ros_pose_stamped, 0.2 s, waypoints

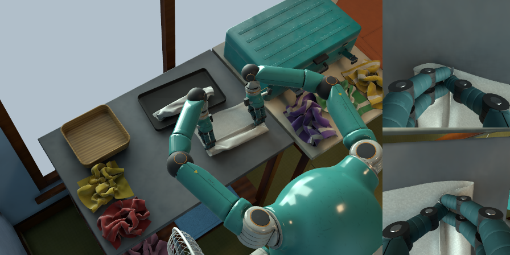R 514 -124 804, -42 1 -91, -91 1 42, 0, tips 0 -7 145, 12 3 147, -12 1 147. L 526 116 807, -42 1 -91, 91 -1 -42, 0, tips 0 6 145, 12 -3 147, -12 -4 147. Base. Camera -213 702 2466, 43 -29 -85, -53 -85 2
right_pose: {position: {x: 0.5141, y: -0.1238, z: 0.8041}, orientation: {x: 0.685, y: -0.696, z: -0.157, w: 0.149}}
right_gripper: {position: 0.0000}
right_thumb: {thumb_x: 0.0000, thumb_y: -0.0066, thumb_z: 0.1451}
right_index: {index_x: 0.0115, index_y: 0.0025, index_z: 0.1466}
right_middle: {middle_x: -0.0115, middle_y: 0.0014, middle_z: 0.1469}
left_pose: {position: {x: 0.5258, y: 0.1158, z: 0.8071}, orientation: {x: -0.695, y: -0.686, z: 0.148, w: 0.154}}
left_gripper: {position: 0.0000}
left_thumb: {thumb_x: 0.0000, thumb_y: 0.0061, thumb_z: 0.1452}
left_index: {index_x: 0.0115, index_y: -0.0032, index_z: 0.1465}
left_middle: {middle_x: -0.0115, middle_y: -0.0038, middle_z: 0.1470}
base: {forward: 0.0000, left: 0.0000, turn_left: 0.000}

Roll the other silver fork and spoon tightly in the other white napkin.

right_pose: {position: {x: 0.5207, y: -0.1237, z: 0.8032}, orientation: {x: 0.685, y: -0.696, z: -0.157, w: 0.149}}
right_thumb: {thumb_x: 0.0000, thumb_y: 0.0195, thumb_z: 0.1294}
right_index: {index_x: 0.0115, index_y: -0.0186, index_z: 0.1345}
right_middle: {middle_x: -0.0115, middle_y: -0.0201, middle_z: 0.1346}
left_pose: {position: {x: 0.5306, y: 0.1152, z: 0.8054}, orientation: {x: -0.695, y: -0.686, z: 0.148, w: 0.155}}
left_thumb: {thumb_x: 0.0000, thumb_y: -0.0202, thumb_z: 0.1297}
left_index: {index_x: 0.0115, index_y: 0.0171, index_z: 0.1358}
left_middle: {middle_x: -0.0115, middle_y: 0.0178, middle_z: 0.1354}
base: {forward: 0.0005, left: 0.0003, turn_left: 0.000}
